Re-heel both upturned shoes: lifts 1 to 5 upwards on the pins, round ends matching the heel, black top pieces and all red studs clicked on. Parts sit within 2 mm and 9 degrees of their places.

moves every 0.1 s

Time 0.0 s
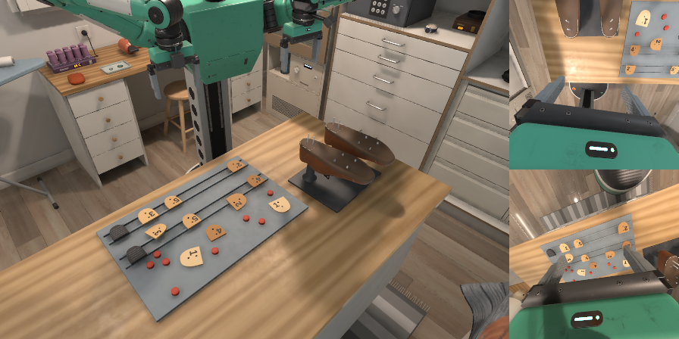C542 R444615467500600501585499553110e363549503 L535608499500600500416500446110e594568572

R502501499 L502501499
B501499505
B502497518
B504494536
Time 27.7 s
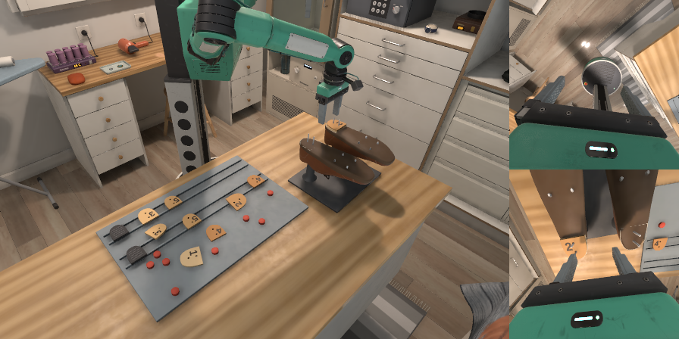C542 R558649484501600498427500432069e479564455 L559609638500600499488499401110e547571724

R454502469498499500500
R455505470498498500500e439541478
R462506476e446548481
R470506481499499500500e457531491
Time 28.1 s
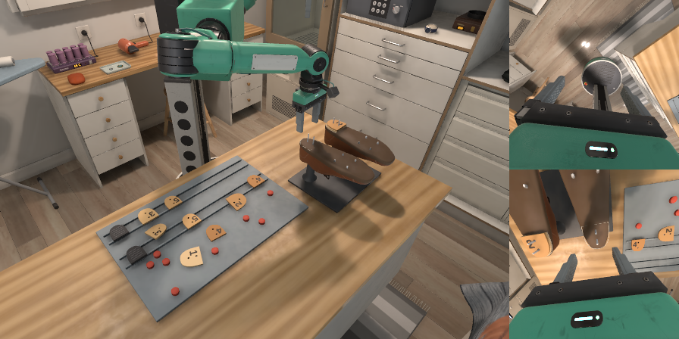C542 R540650474503600497429500430069e454581446 L559609638500600500488500401110e547572724

R475506484e466498503
R473507483498499501500e466472512
R465509477498499500500e459458521
R457511472498499499500e452455527
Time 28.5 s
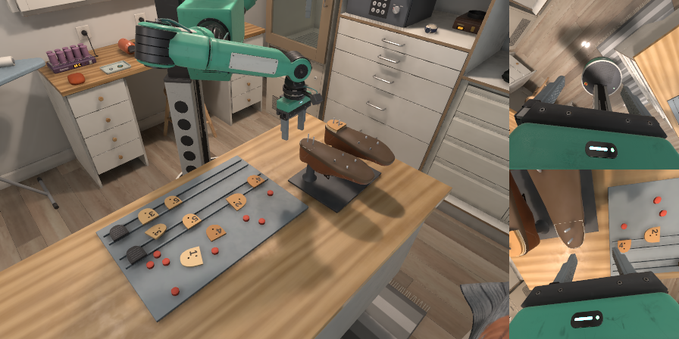C542 R527652466504600494430499429069e441576449 L559609639500600499488499401110e547572724

R452513469499499499500e451459530
R452515470499498500500
R453516470499498500500
R455517471498498500500
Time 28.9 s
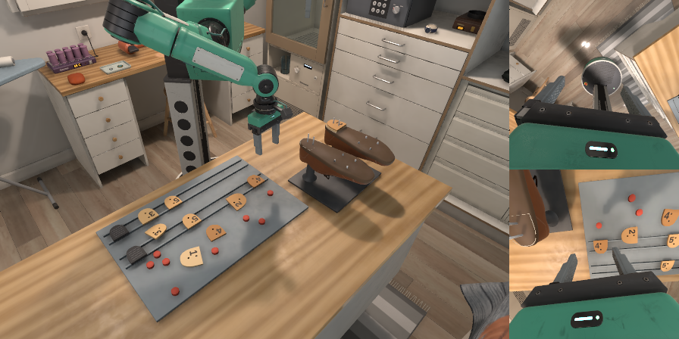C542 R506658454505600493432499427069e424564460 L559609638500600500488500401110e547571724

R454516471498499499500
R453516471498499499500
R453516471498499499500
R454516470498498500500
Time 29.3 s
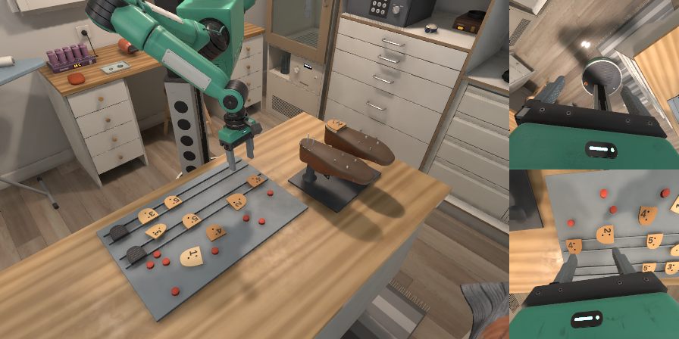C542 R486664443508599490433498426069e412559469 L559609638500600500488500401110e547571724

R454516470498498500500
R454515471499498499500
R453516471499498499500e468502525
R454516471498499499500e469505523
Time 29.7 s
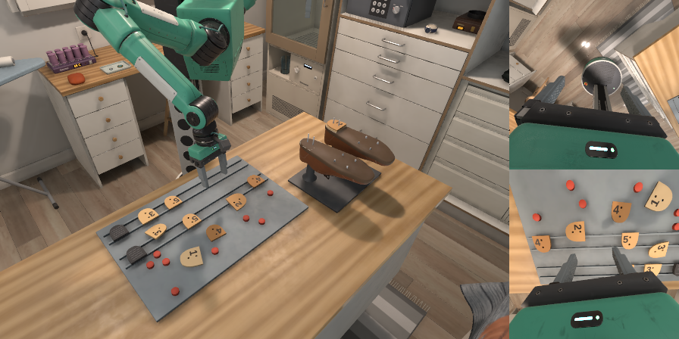C542 R466670432510599489435497424069e402561475 L559609638500600500488500401110e547572724

R454516471498499499500
R453515470498499499500
R454516471499498499500
R454516471499498499500
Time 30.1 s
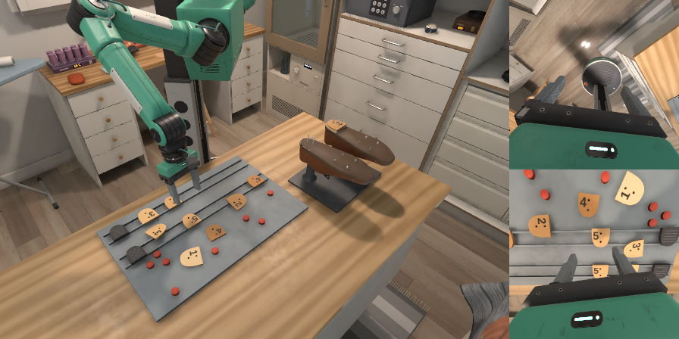C542 R447675421512598487437497422069e393567480 L559609638500600500488500401110e547572724

R454518471498498499500e473518518
R455520472e475520516
R459523475498499500500e478522513
R467525479499499500500
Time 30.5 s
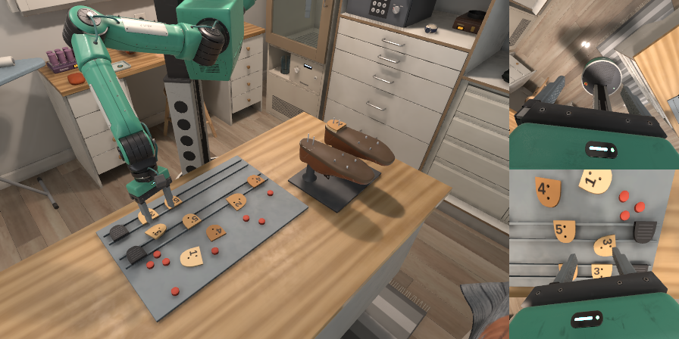C542 R428683410514598484439496421069e385577482 L559609638500600500488500401110e547572724

R481524487499499500500
R492519493
R499511497
hold
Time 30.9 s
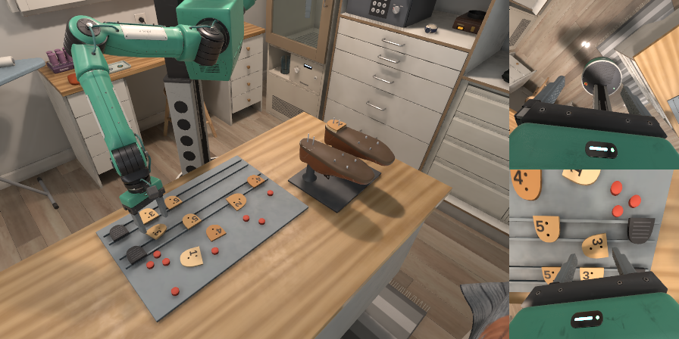C542 R425689408514598484439496421069e384583481 L559609638500600500488500401110e547572724

hold
R500502499
hold
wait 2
R500503499
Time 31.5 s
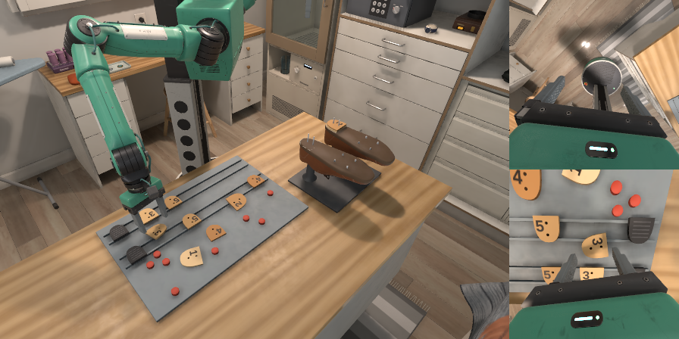C542 R425689408514598484439495421069e384583481 L559609638500600500488500401110e547572724

hold
hold
hold
R504506495
R507510492
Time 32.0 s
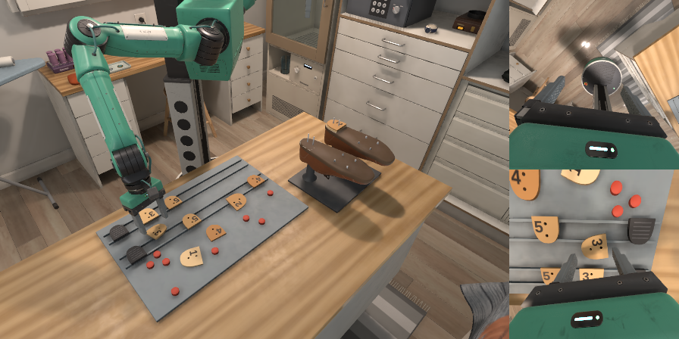C542 R425691407514598484439495421069e384583480 L559609639500600500488500401110e547572724

R506514492501500499500
R504514495
R501510497
hold
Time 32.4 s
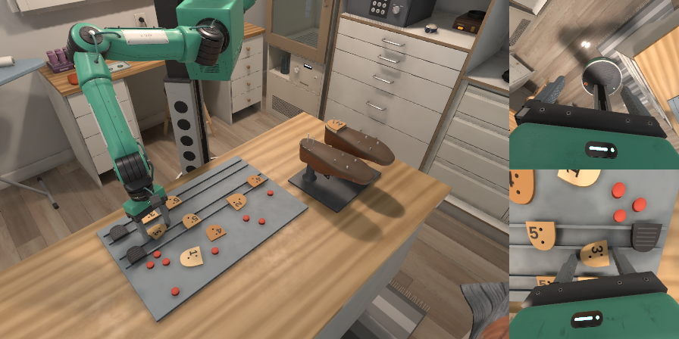C542 R426695406515598485439497421069e386587477 L559609638500600500488500401110e547572724

hold
R501502499500500501474
hold
hold
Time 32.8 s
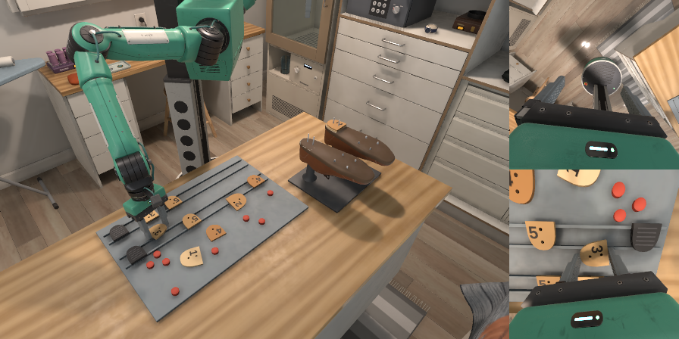C542 R426694406514598484439496421053e386586477 L559609638500600500488500401110e547572724

hold
R501503499
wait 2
R502494499
R505484502500499500500
R517476509500495500500
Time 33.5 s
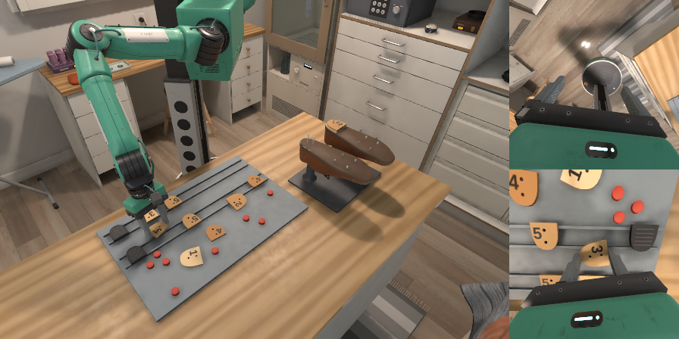C542 R427691406514598484440496420053e386584478 L559609638500600500488500401110e547572724

R530474518501491501500e495478516
R540477523502488501500
R545481526502487501500
R547484527502486502500
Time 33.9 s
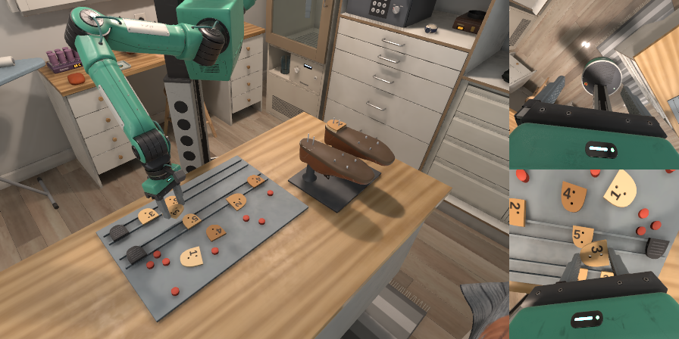C542 R442681415515598488453496412053e388576479 L559609638500600500488500401110e547572724

R548485528502486502500e505483504
R548485528502486501500e505487503
R547486527501486501500e505488502
R548486527501486502500e507489499
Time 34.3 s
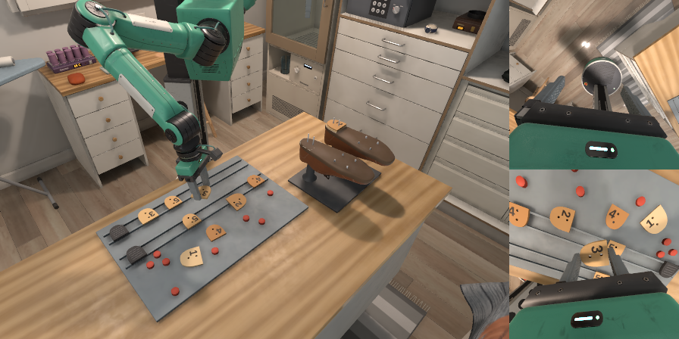C542 R462674427514599493472497404053e394572476 L559609638500600500488500401110e547572724

R548486528501486502500
R548486528501486502500
R548486527501487501500
R547486527501486502500
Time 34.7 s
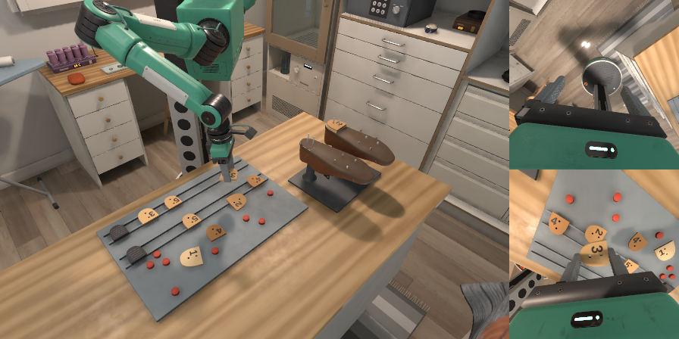C542 R482667439512599496491498400053e402570469 L559609638500600500488500401110e547572724

R547486527501486502500e514504488
R548486528501486502500
R548485527501486502500
R547485527500486502500
